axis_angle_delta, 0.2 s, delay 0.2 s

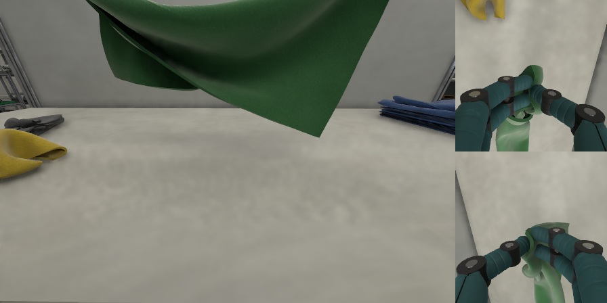R 442 -200 1095, 43 -1 -90, -90 0 -43, 0, tips 0 -8 143, 12 7 144, -12 9 145. L 443 226 1093, 43 -1 -90, 90 -1 43, 0, tips 0 7 143, 12 -7 144, -12 -7 144. Base. Head 0 25. Camera 188 0 944, 91 0 -42, 0 -100 0

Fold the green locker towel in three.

right position: 0.9 -0.7 -3.8; rotation: -0.01 1.00 0.00 5.8; thumb: 0.0 2.5 -1.5; index: 0.0 -1.7 -0.9; middle: 0.0 -2.0 -1.0
left position: 0.9 0.6 -3.7; rotation: 0.00 1.00 0.00 5.2; thumb: 0.0 -2.4 -1.6; index: 0.0 1.8 -1.0; middle: 0.0 1.9 -1.0
base: 0.0 0.0 0.0
head: 0.0 -0.2
